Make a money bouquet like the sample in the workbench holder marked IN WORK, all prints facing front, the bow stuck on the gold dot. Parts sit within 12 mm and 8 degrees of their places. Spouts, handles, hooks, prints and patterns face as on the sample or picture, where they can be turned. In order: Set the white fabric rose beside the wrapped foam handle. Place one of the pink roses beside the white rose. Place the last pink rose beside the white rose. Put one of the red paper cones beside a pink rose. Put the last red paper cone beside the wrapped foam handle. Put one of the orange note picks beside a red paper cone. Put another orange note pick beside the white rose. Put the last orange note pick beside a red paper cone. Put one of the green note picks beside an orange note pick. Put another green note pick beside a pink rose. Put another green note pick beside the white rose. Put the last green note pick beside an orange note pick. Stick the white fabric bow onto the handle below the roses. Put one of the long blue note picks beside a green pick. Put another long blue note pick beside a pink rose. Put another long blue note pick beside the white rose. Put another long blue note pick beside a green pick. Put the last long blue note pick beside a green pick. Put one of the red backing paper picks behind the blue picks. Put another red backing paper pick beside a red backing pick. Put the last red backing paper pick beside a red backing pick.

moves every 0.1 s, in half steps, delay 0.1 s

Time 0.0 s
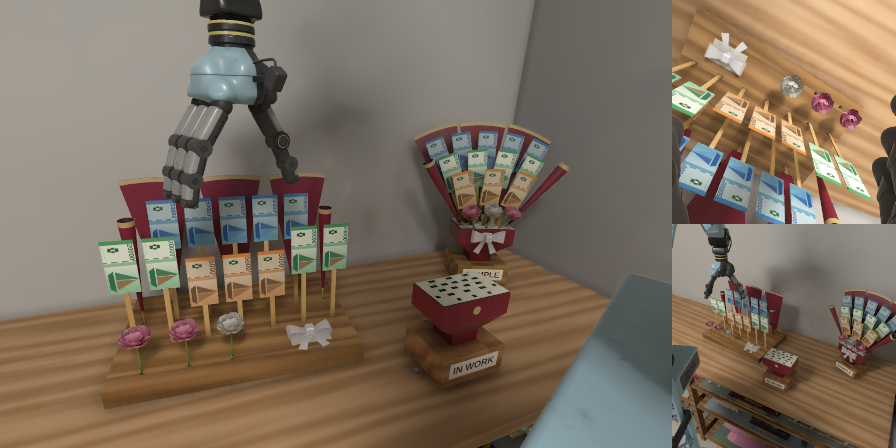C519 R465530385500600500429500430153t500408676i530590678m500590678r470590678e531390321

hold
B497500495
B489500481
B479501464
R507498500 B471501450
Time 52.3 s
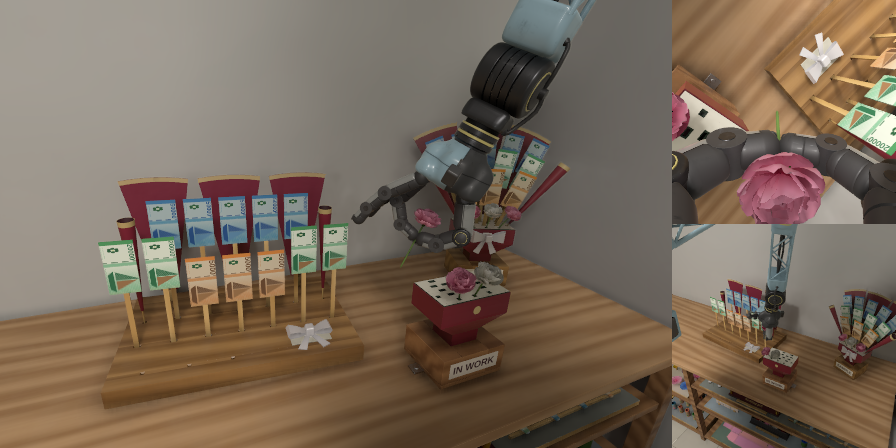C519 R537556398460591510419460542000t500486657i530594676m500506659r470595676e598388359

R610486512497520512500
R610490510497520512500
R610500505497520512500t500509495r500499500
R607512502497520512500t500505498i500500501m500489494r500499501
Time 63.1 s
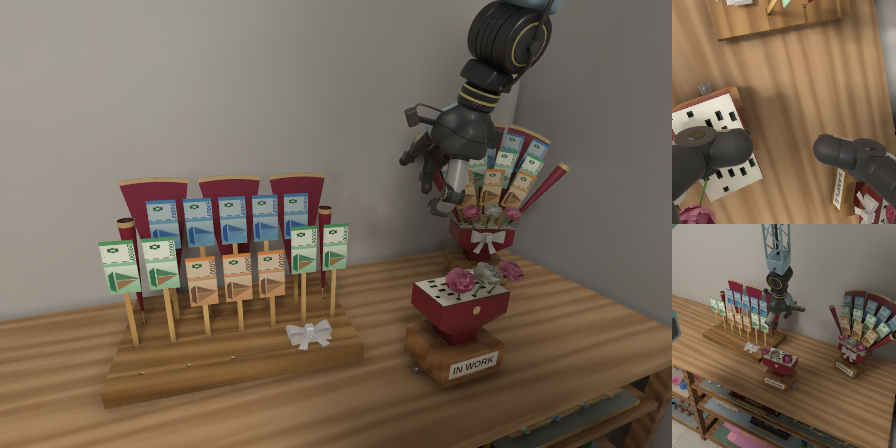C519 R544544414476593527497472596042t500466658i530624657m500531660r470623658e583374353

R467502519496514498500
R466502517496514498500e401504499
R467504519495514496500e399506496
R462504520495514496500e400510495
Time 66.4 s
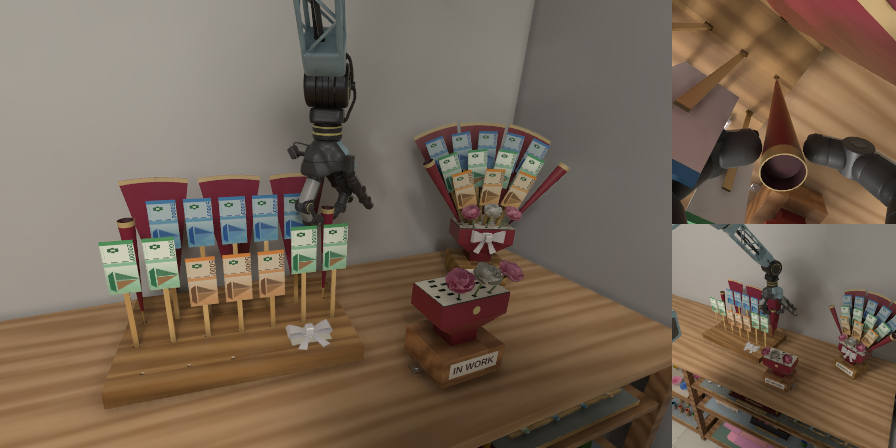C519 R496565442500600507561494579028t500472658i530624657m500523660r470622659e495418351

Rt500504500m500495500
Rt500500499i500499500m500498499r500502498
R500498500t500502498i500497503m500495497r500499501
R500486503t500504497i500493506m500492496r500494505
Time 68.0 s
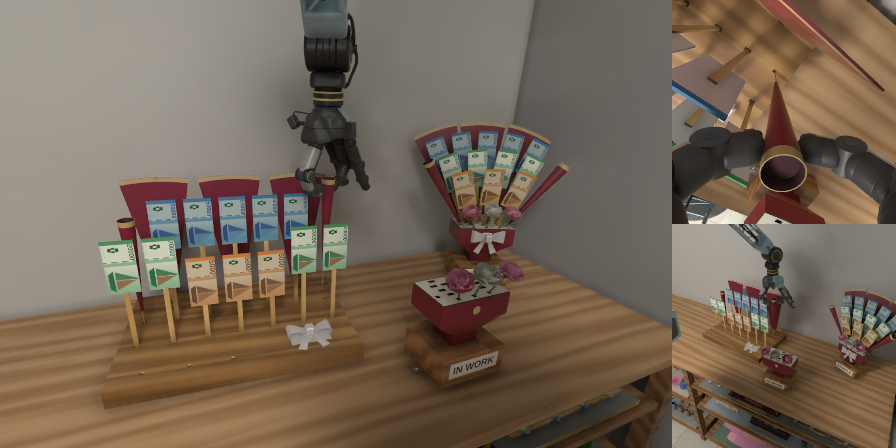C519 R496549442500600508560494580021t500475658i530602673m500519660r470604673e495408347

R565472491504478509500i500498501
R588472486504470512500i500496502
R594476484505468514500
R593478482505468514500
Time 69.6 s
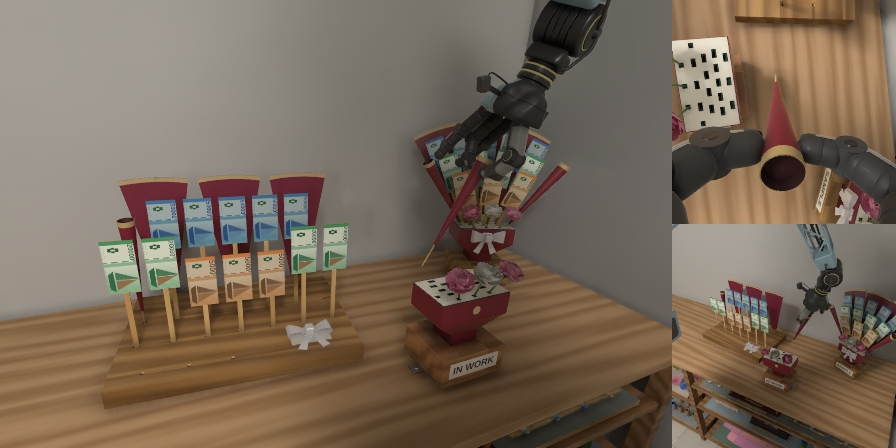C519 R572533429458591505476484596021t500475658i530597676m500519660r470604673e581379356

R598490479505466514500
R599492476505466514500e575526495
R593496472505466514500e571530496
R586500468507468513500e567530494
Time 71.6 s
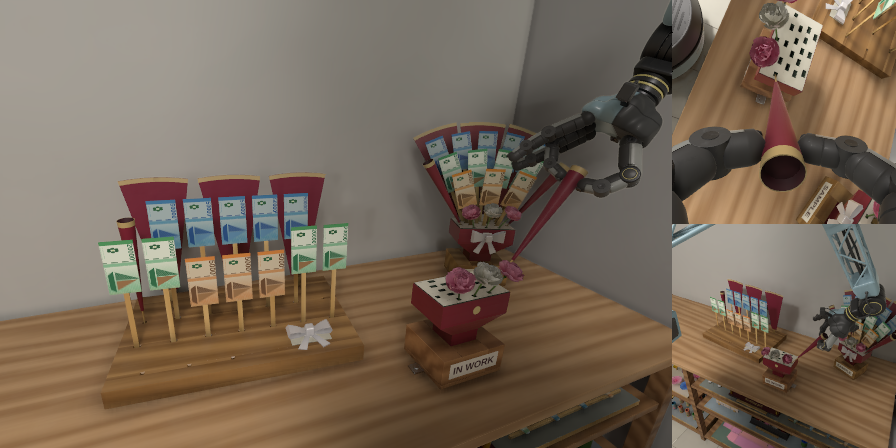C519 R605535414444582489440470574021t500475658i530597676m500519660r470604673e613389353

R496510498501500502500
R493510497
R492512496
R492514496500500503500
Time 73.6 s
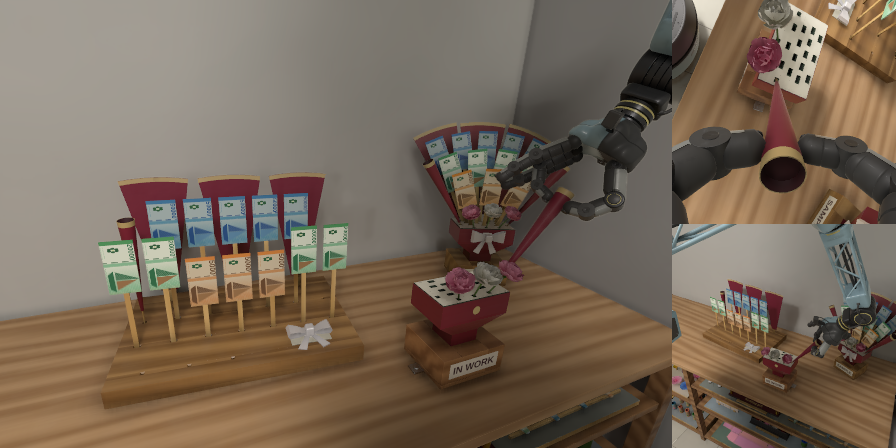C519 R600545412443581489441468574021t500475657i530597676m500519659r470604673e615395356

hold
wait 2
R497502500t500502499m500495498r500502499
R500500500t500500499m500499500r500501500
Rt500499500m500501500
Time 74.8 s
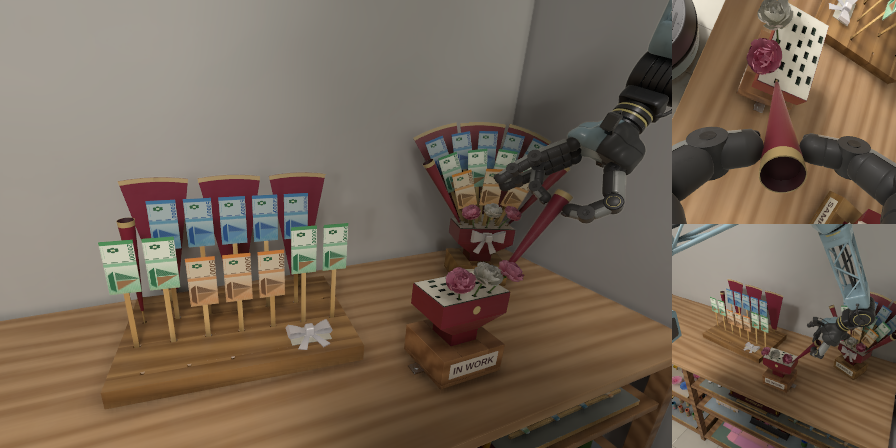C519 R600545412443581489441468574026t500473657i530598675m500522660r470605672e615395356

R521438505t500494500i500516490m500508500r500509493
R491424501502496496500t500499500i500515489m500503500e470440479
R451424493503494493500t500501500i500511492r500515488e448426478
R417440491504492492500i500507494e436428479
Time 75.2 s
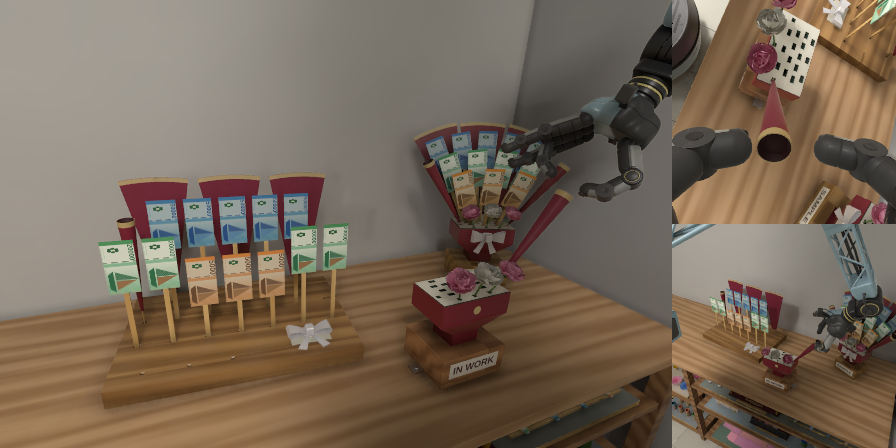C519 R602533413444582489440468573044t500465657i530617663m500532660r470610669e613386352

R402460487506492491500r500511491
R397478487506492491500i500502498r500504496
R393488488504492492500i500504496
R389496486504492492500r500502498
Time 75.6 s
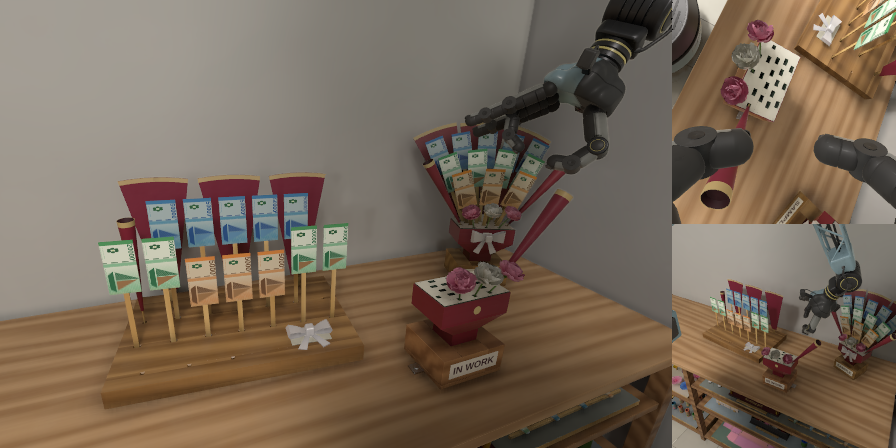C519 R582523410450586490434469568043t500466657i530621660m500532660r470623658e599373348

R391500485504492492500r500503497
R393502485504492492500
R393506488505494494500r500505496e430484498
R392510486505494494500i500505496e428488500
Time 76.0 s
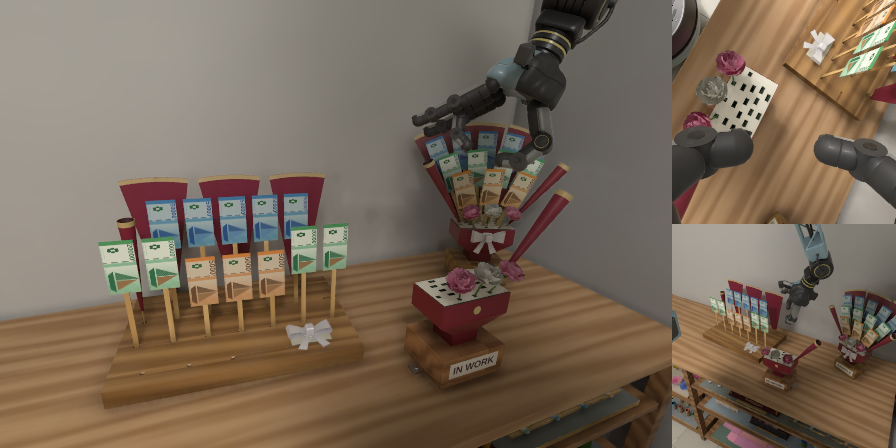C519 R559523407456589490428472563043t500466657i530622660m500532660r470621660e585367347

R392510486506492491500r500503497e433492499
R393512485506492491500i500502498e433494499
R395514487504494492500e428498500
R395516487505494494500e427502501
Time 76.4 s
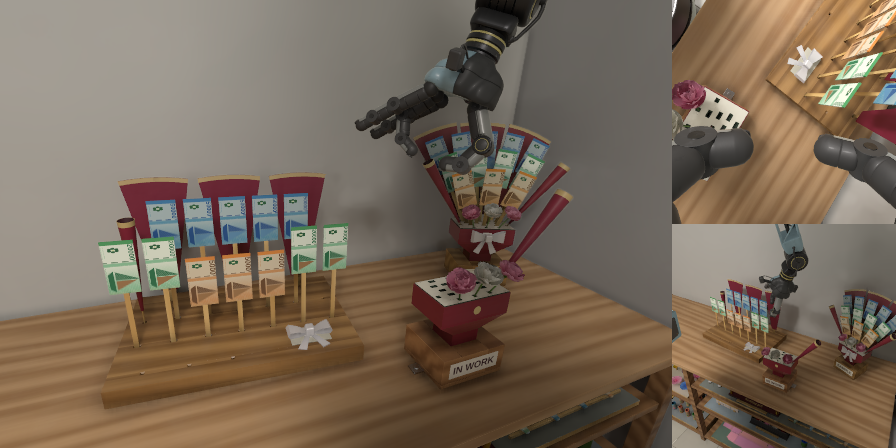C519 R535526404462592491423474558043t500466657i530625656m500532660r470625657e570365347

R393516485505494494500
R393518485504494492500
R395518487506492491500
R393518488507492493500
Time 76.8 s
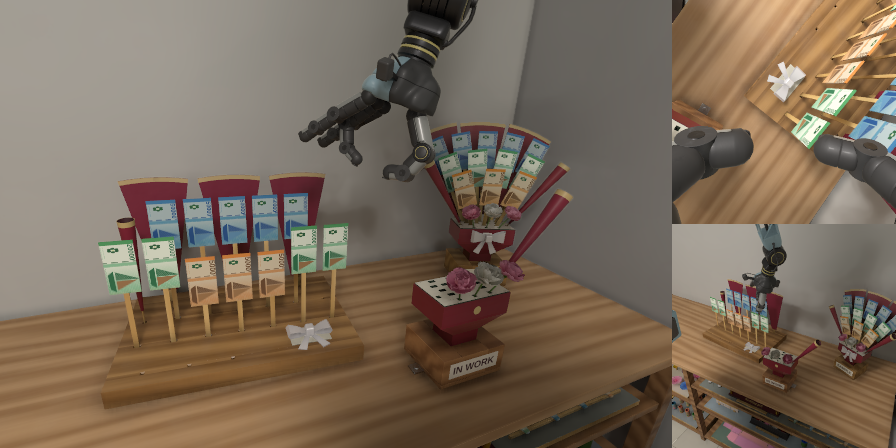C519 R512529401467594493419476554043t500466657i530625657m500532660r470625657e553366347

R395518487505494494500
R396518489505494494500
R394520490507494493500
R393520491507494493500e399524476
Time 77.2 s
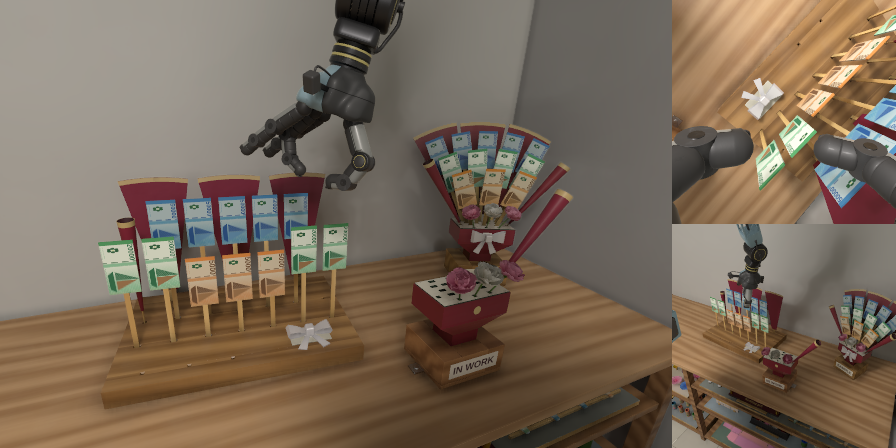C519 R489534398473596495415479549043t500466657i530625657m500532660r470625657e534370345

R393518491504492492500
R395518494504492492500
R394520497507494493500
R396522499507494493500
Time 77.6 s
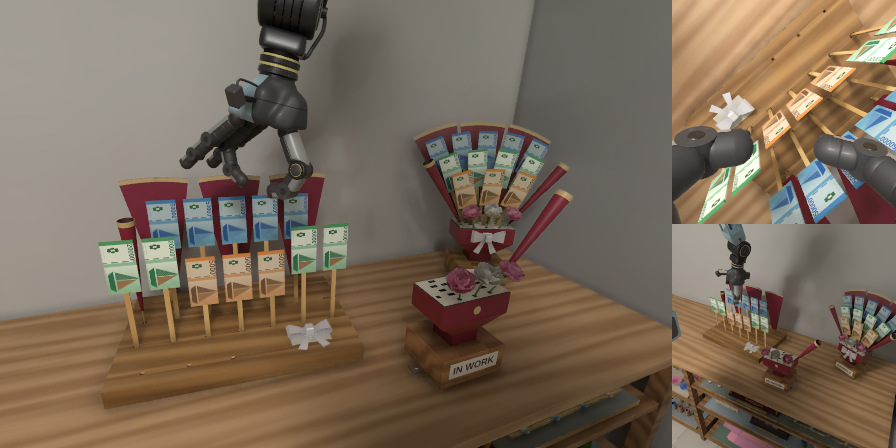C519 R465538397479598496412483543043t500466657i530625657m500532660r470625657e513376340

R393520498507494493500
R394520502507494493500
R396522506505494494500
R397524510505492494500e422566470
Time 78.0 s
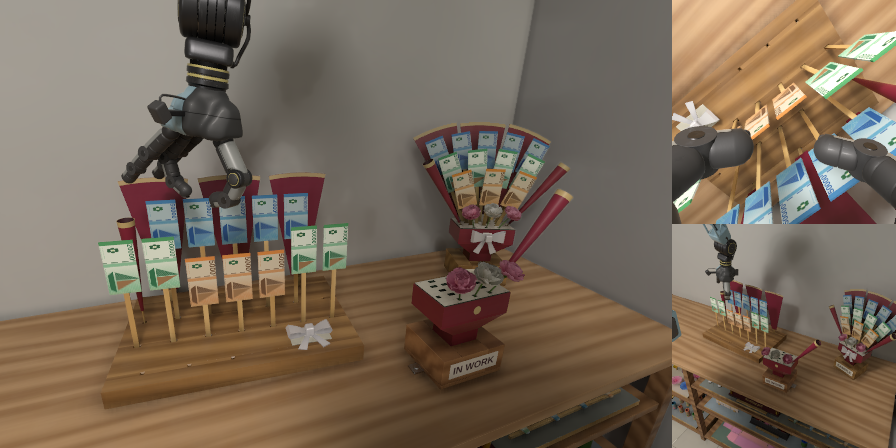C519 R442543397485599500409486539043t500466657i530625657m500532660r470625657e493387333

R396524516505492494500
R396524523505494494500
R402524531508494494500
R417522542507494495500
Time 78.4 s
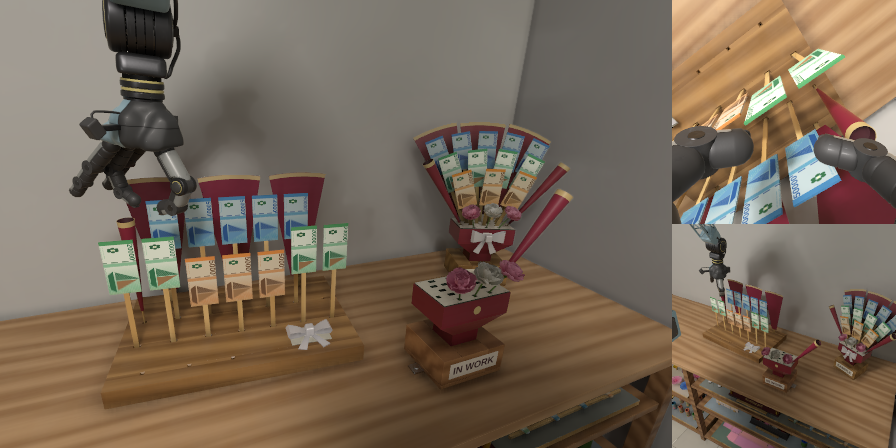C519 R422547399490599501406490534043t500466657i530625657m500532660r470625657e478404328

R435520547505496497500
R458516545
R477510536503498500500
R494502522
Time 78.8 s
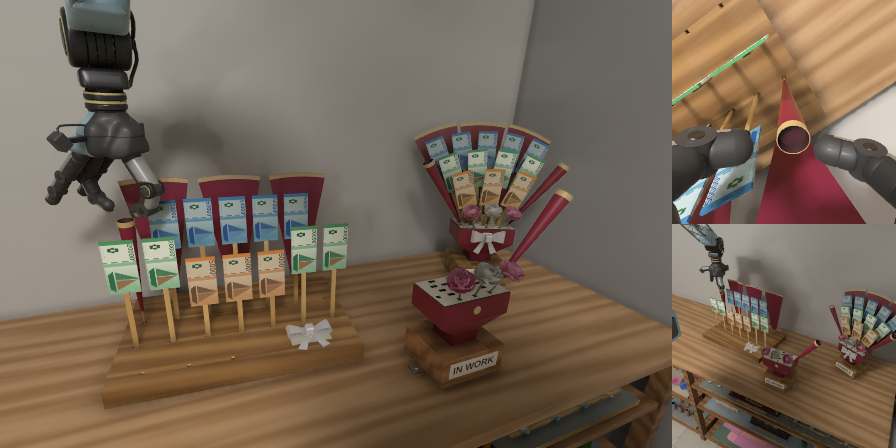C519 R404552409495600504405494530043t500466657i530625657m500532660r470625657e471424330

R500500507
hold
hold
hold
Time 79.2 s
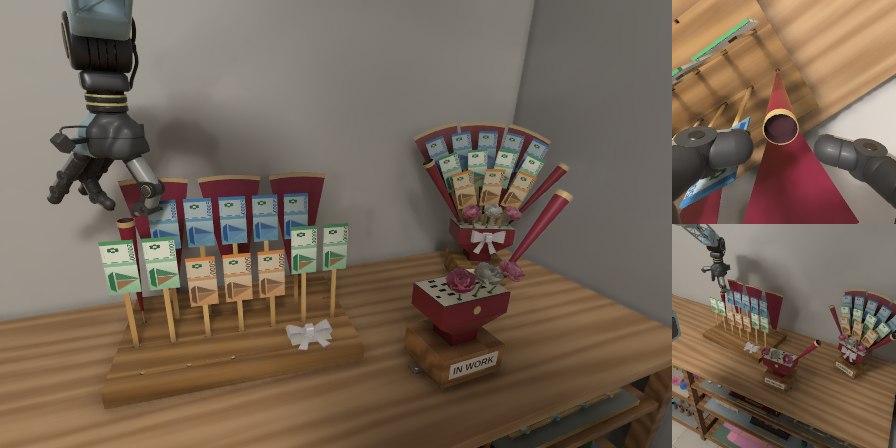C519 R403553412494600505405493530043t500466657i530625657m500532660r470625657e472427331

hold
R498514501
R497530502
R497542502
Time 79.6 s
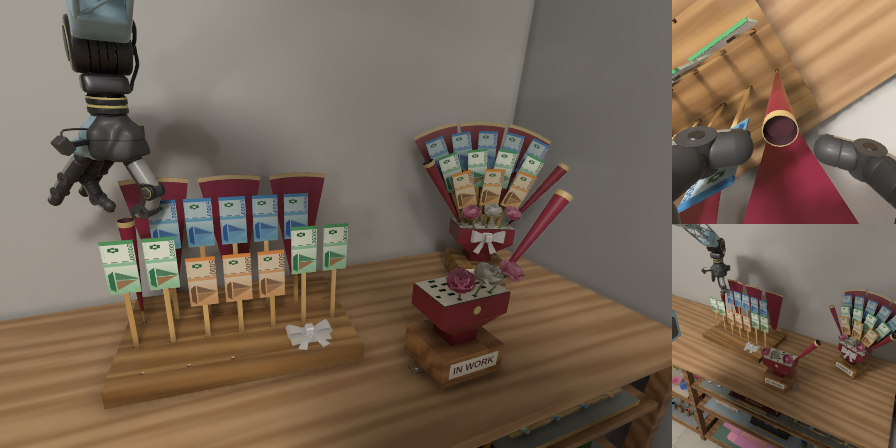C519 R403554412494600505405493530043t500466657i530625657m500532660r470625657e472428331

R498540504t500503500m500499500
R500534503t500506500m500495500
R498528501500500500500
R500516500t500504500m500495500
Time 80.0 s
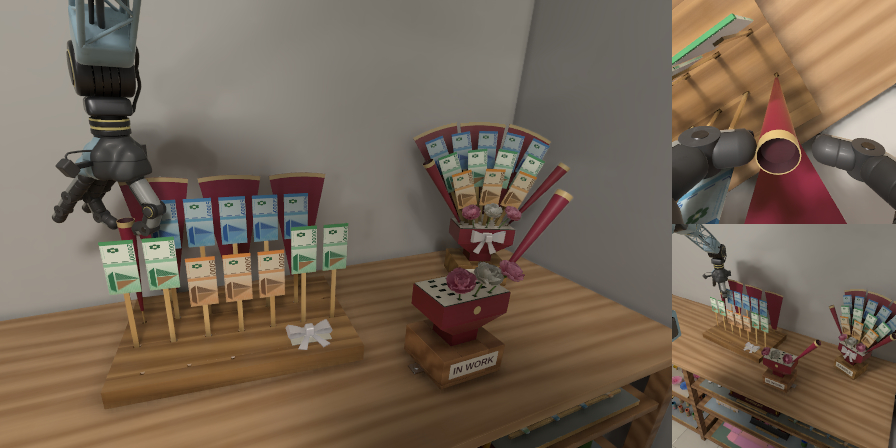C519 R402563412494600505405493530037t500469657i530625657m500529660r470625657e472436332

R500506500t500503500m500495500
Rm500496500
Rt500503500m500496500
Rt500503500m500496500
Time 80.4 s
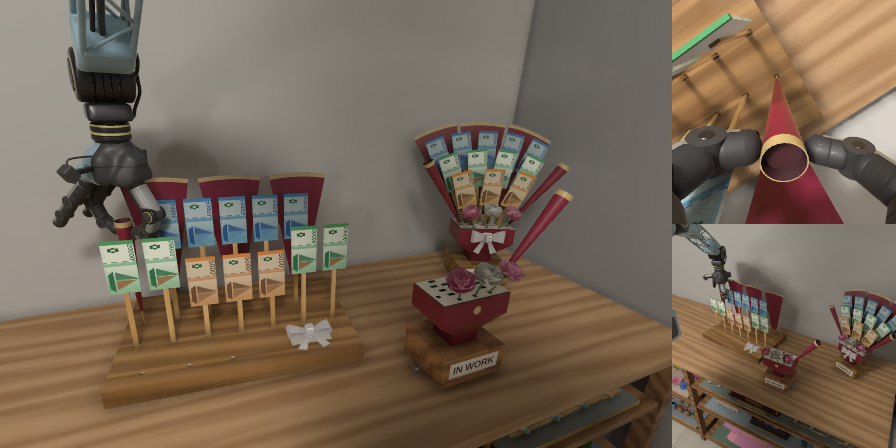C519 R402565412494600505405493530029t500472658i530625657m500524660r470625657e472438333

Rt500504500m500496500
Rt500501500m500499500
R500496500t500500499i500499501m500498499r500499501
R500484503t500502498i500494505m500495497r500493506
R499468506t500503498i500493506m500493497
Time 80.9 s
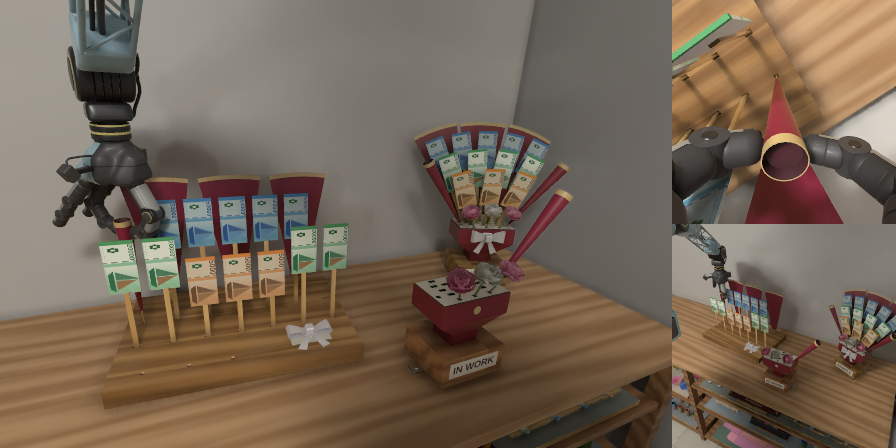C519 R402564412494600505405493530024t500474658i530624657m500521660r470624657e472438333

R500450503t500504498i500492506m500493497r500492506
R502442499t500504499i500492506m500493498r500492506
R502444499t500505499i500492506r500492506
R502458499i500492505r500492505e496474491
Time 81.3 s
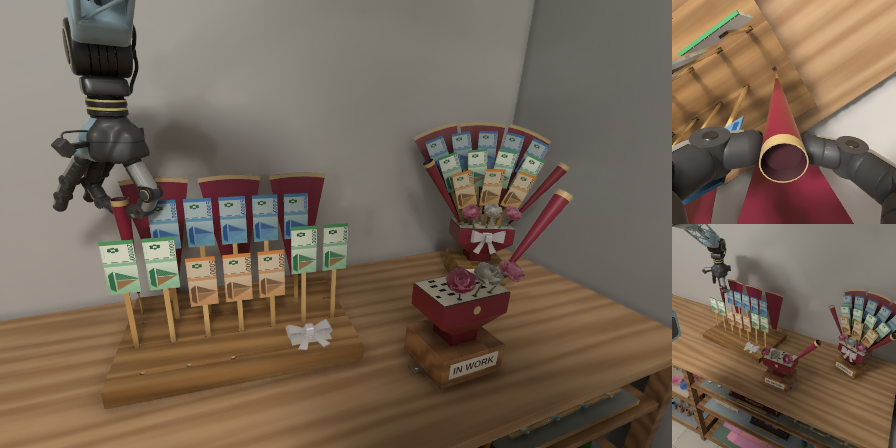C519 R402553413494600505405493530022t500475657i530614665m500520659r470614665e472430332

R500478500t500505498i500492505m500492497r500492505
Rt500505498i500492505r500492505
Ri500492505r500492505
Ri500492505r500492504
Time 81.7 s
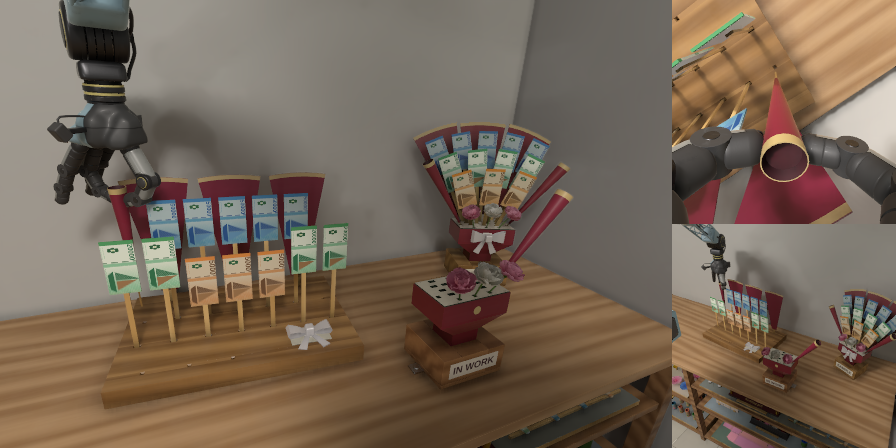C519 R402549413494600505405493530021t500475658i530605672m500520660r470604672e472426331

R502494499500502500500i500494503
R503476493t500506498m500491496r500496502
R506452488502504499500r500496502
R516426478505510497500i500498501
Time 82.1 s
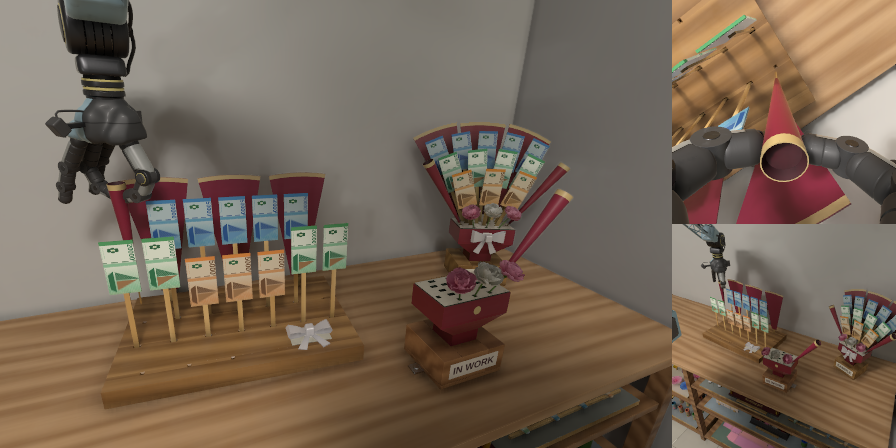C519 R402546412494600505405493531021t500476658i530597676m500520660r470597675e472424330

R526408471507514495500i500498501
R540404466507516495500r500499500
R553412464508520494500
R568422464510524493500
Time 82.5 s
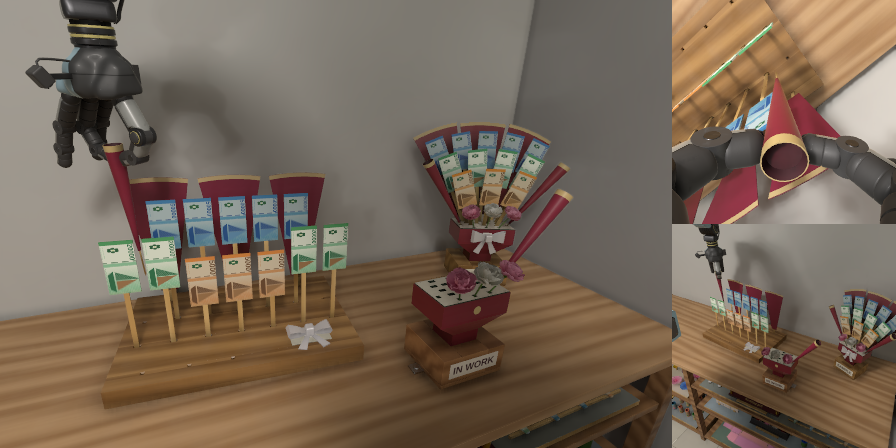C519 R409527406498599511409493541021t500476658i530596676m500520660r470594677e472403321

R575432464511526492500
R584444462511526492500e501426423
R592456464511528492500
R598468465512530489500
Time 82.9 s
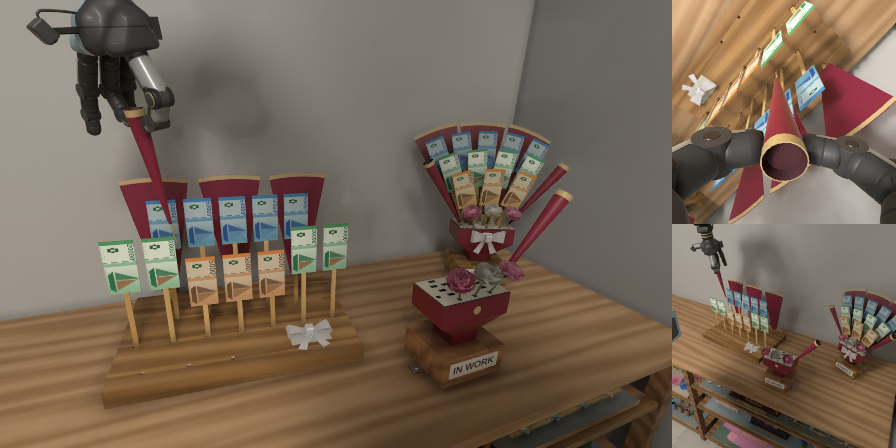C519 R426513398504598519418492557021t500476658i530596676m500520660r470594676e474383305

R600478465512530489500
R602486467513528491500
R603492468513528491500
R604498470513530491500
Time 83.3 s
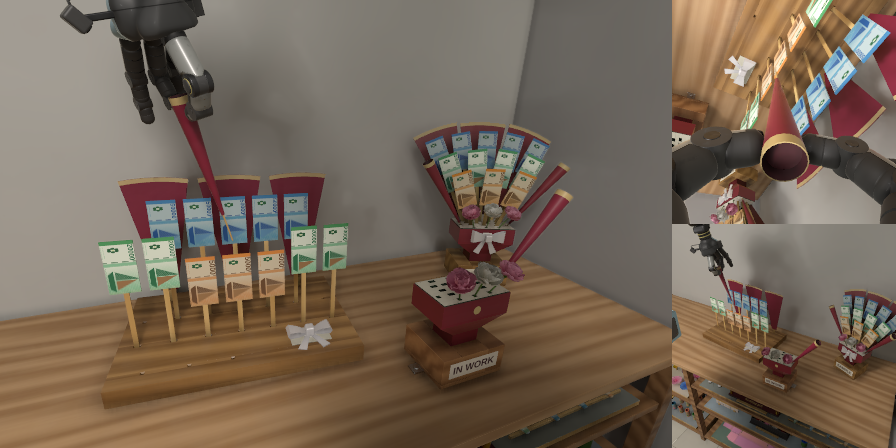C519 R448508391514595526432490573021t500476658i530595676m500520660r470594676e475372291

R602502471512530489500
R602506471512528489500e477508447
R603512473513528491500
R605516474513528491500
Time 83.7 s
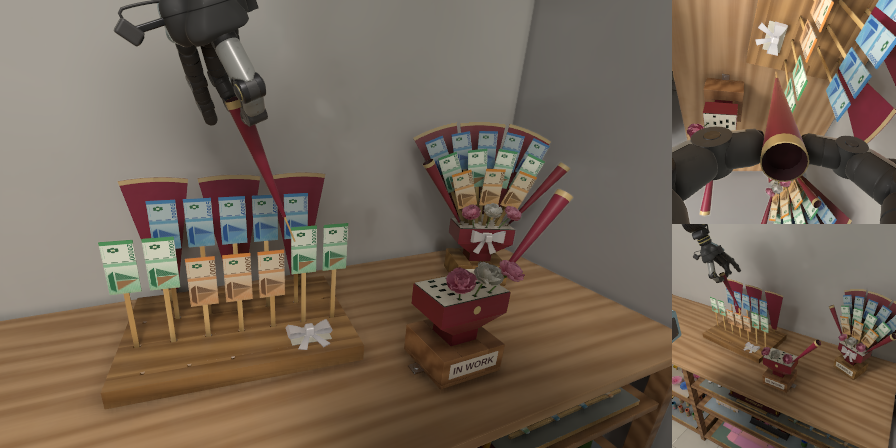C519 R471509385526592531449486585021t500476658i530595676m500520660r470594676e473369279

R604522477513528491500
R601530479511526492500
R599538481511524492500
R596546486510522493500
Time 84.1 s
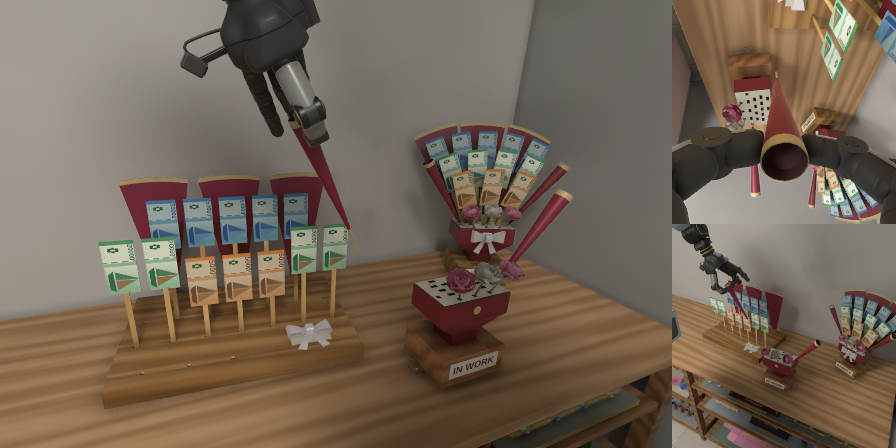C519 R494514380536587533466480592021t500476658i530595676m500520660r470594676e469373273

R589552488510520493500
R577558491508518494500
R565558495505514497500
R546548499503508498500
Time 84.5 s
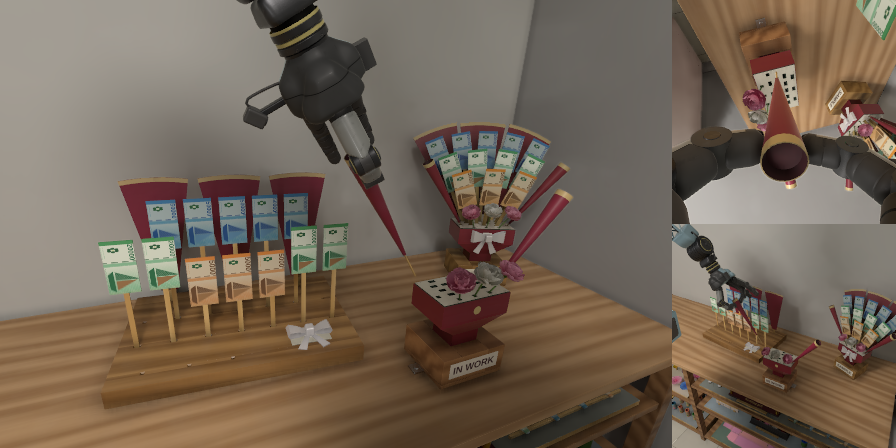C519 R512526377545583532478475594021t500476658i530595676m500520660r470594676e462383276

R533536501502504499500
R516520498
R504506499
hold
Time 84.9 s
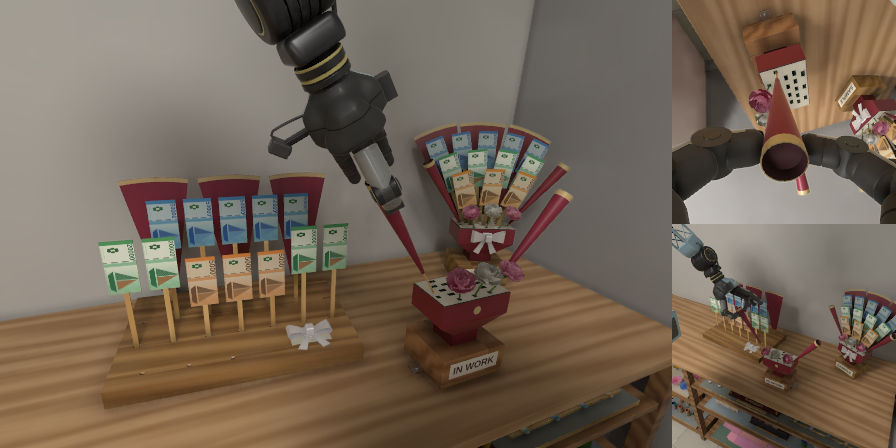C519 R518533377546583532481474595021t500476658i530595676m500520660r470594676e460390282

hold
hold
R506500501
R508502501
R510506503
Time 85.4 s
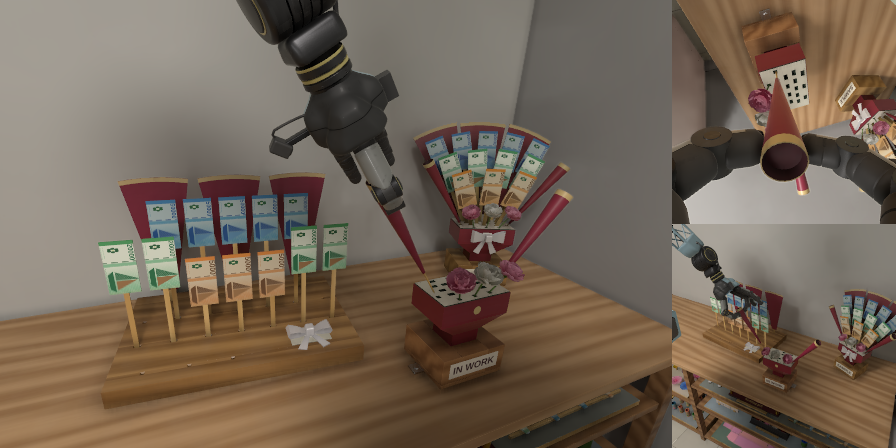C519 R519533378546583532481474595021t500476658i530595676m500520660r470594676e461389282

R507508503
R506508501
R504510502502500499500
R504510502
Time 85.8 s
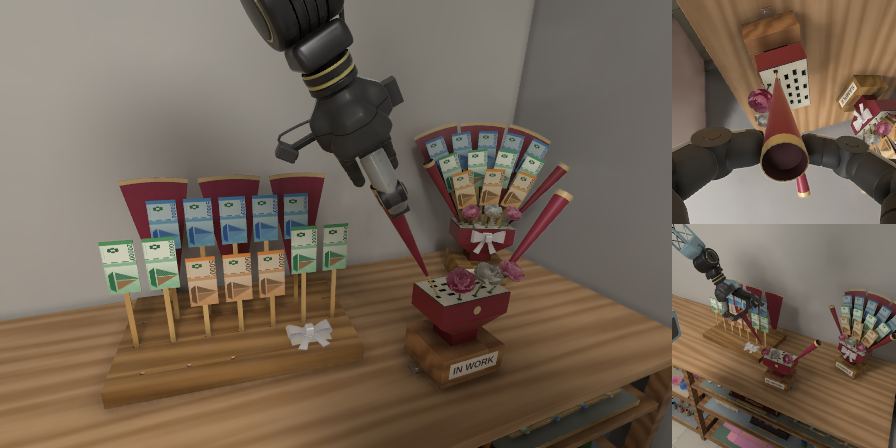C519 R520534378546583532481474595021t500476658i530595676m500520660r470594676e461390284

R503510500
R503510500
R506512501500500497500
R507514503
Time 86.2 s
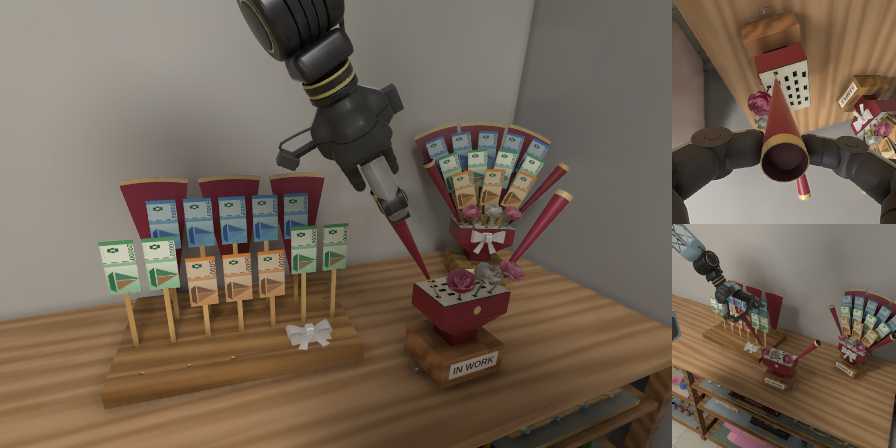C519 R521536378547582533481473594020t500476657i530595676m500519659r470594676e460392285

R504514502
R507512503
R510512503
R510512503
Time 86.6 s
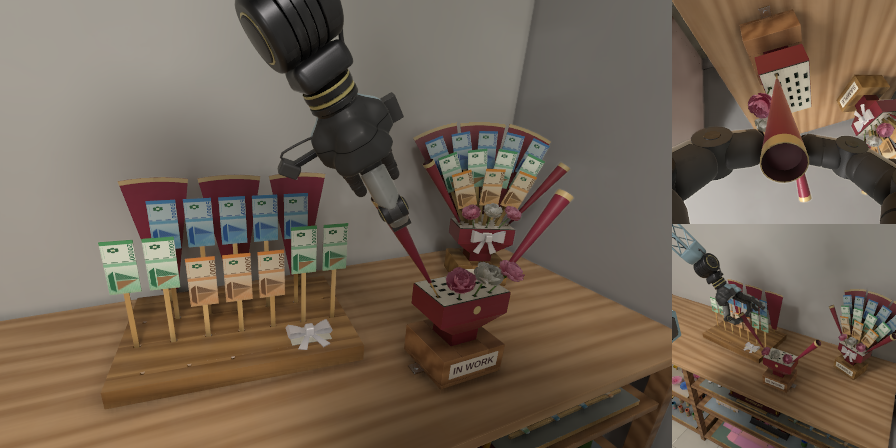C519 R521539379548582533481473594020t500476657i530595676m500519659r470594676e458395285

R509512506
R509512506
R510512503
R508512504
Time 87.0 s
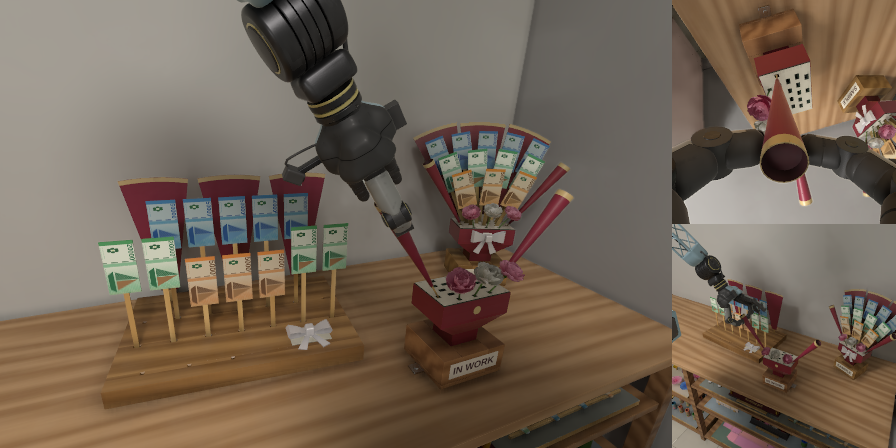C519 R522541379548582533481473594020t500476657i530595676m500519659r470594676e458397288

R508512504
R508510504
R508510504
R509512506
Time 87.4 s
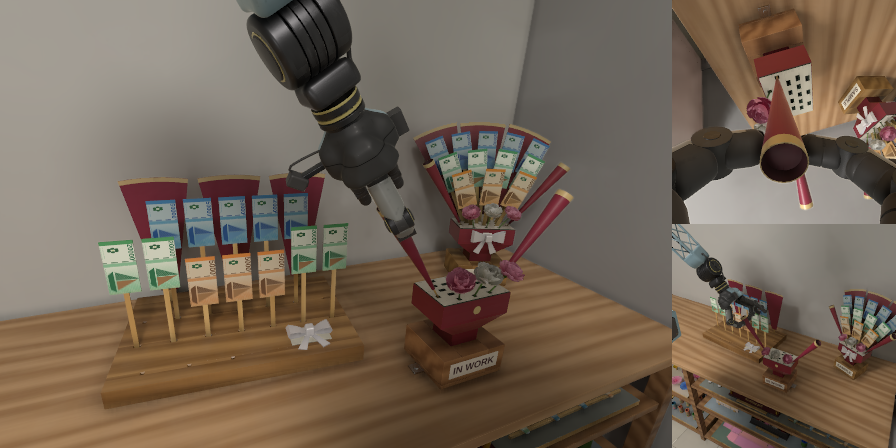C519 R523543380548582533481473594020t500476657i530595676m500519659r470594676e458398289

R509512506
R508512504
R507510503t500505498i500499500m500494498
R504508502t500503499m500496500
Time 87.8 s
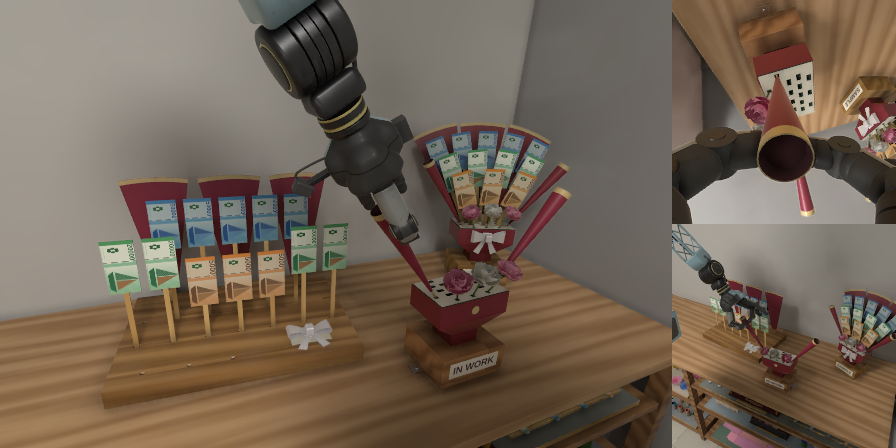C519 R525545381548582533481474595011t500480656i530595676m500513657r470594676e459400292

Rt500503499m500496499
R498502501
Rt500505499m500494499
hold
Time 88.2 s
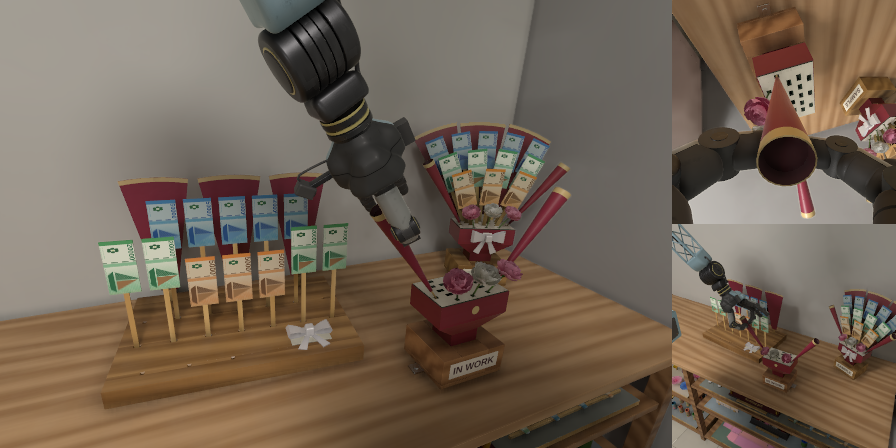C519 R526546381548582533481474594008t500481656i530594676m500512657r470594676e459400293

Rt500502499m500497499
R500500500t500499499m500500499
Rm500501499
R500500500t500498500m500502500
Rt500498500m500502500
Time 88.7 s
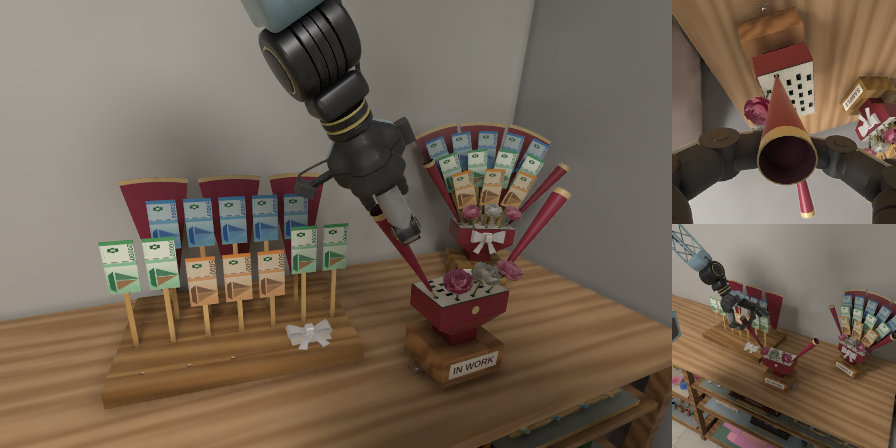C519 R526546381548582533481474594008t500481656i530594676m500512658r470594676e459400293

Rt500497500m500502499
Rt500494500i500504498m500507500r500504498
Rt500491501i500516491m500514501r500515492
Rt500491502i500517491m500515502r500517491
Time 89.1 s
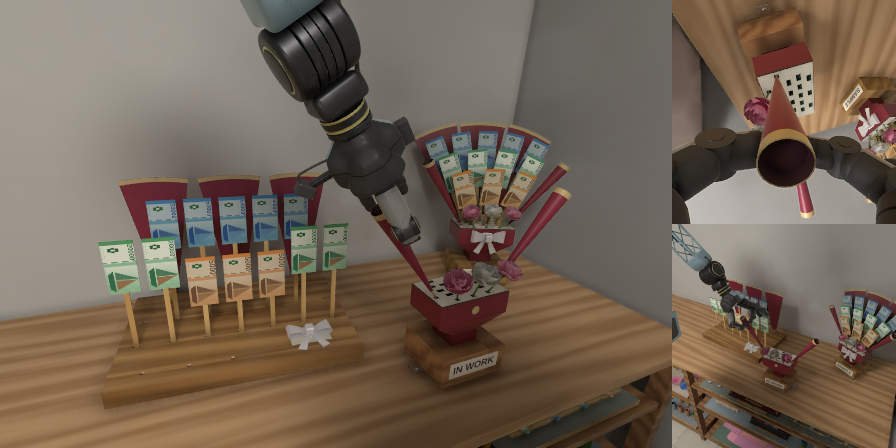C519 R526546381548582533481474594015t500478656i530595676m500516657r470595676e459400293

Ri500516490m500509502r500516490
R495492496t500497501i500514490r500514490
R487478492i500512490m500500501r500512491
R481466487i500509493
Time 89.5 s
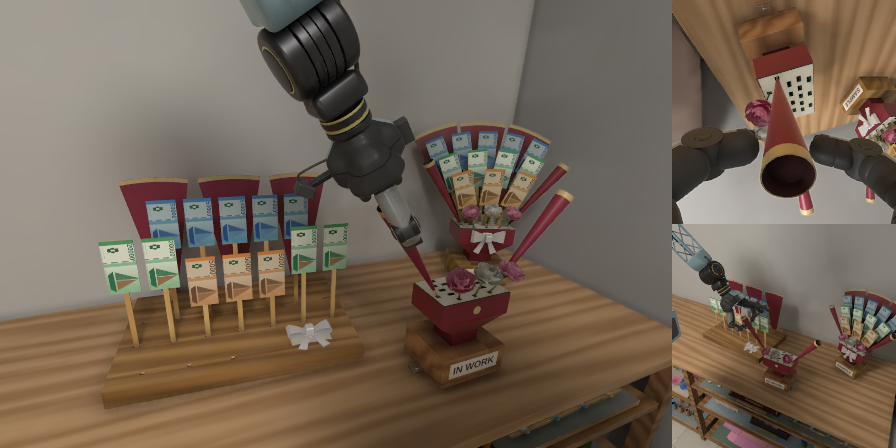C519 R525545381548582533481474594036t500470658i530615664m500529660r470615665e459399292

R477460485t500502500i500505496r500506495
R478464486t500506500m500497500
R482472488t500505500m500495500
R490482493m500495500
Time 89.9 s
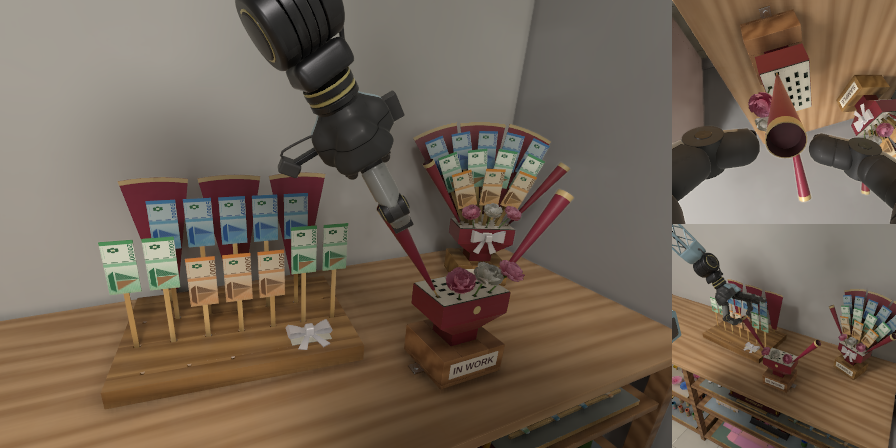C519 R521537378547582533480473594034t500471658i530624657m500528660r470624657e459394284

Rt500502500m500495500
Rt500502500m500495500
Rt500503500m500495500
Rt500503500m500495500
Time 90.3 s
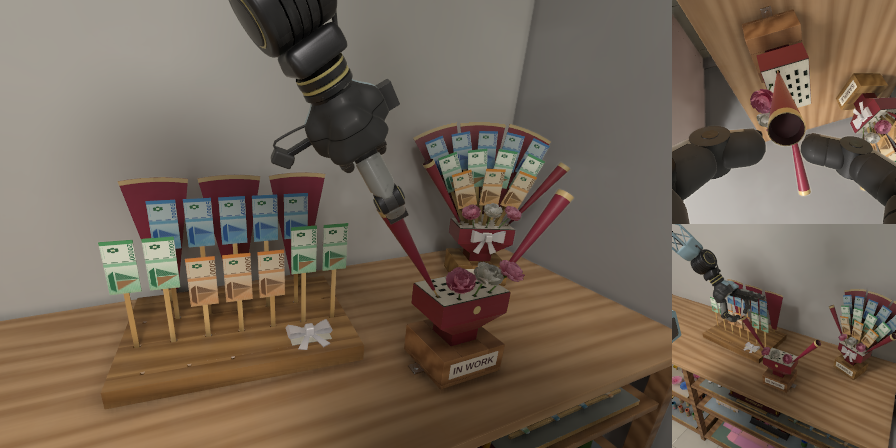C519 R519535377548582533481474594024t500475658i530624657m500522660r470625657e459393282

Rt500504500m500495500
Rt500504500m500495500
Rt500504500m500495500
R504504502t500504500m500495500
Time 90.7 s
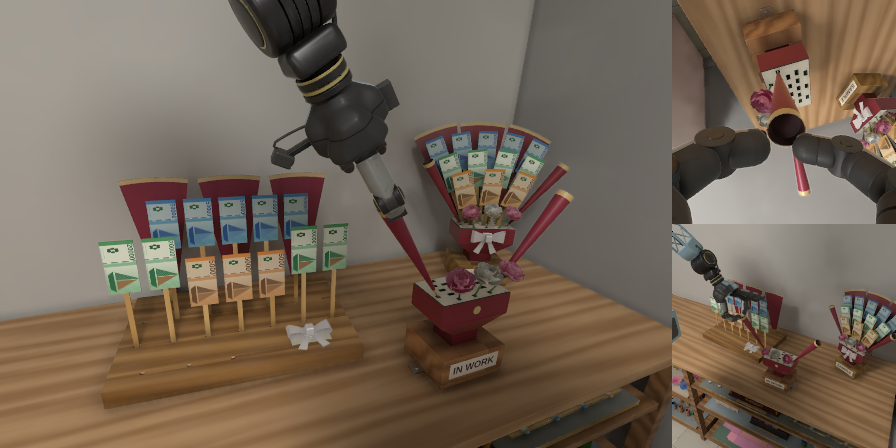C519 R519535377548582533481474594014t500479658i530624657m500516660r470625657e459393282

R505508504t500504499m500495500
R505510504t500505499m500495500
R505510504m500495500
R508512504t500503501
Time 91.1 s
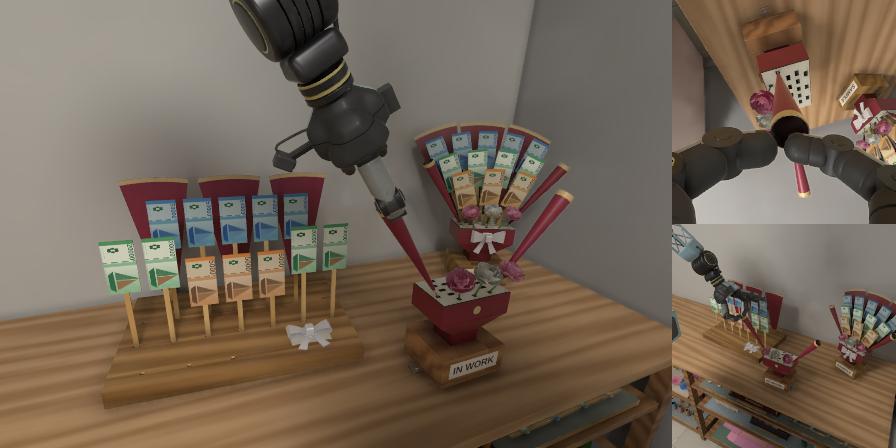C519 R520536377548582533481474594003t500484657i530624657m500510660r470625657e459393283

R509512506t500503501
R508512504t500503501
R508514504t500503501
R510516507t500503501
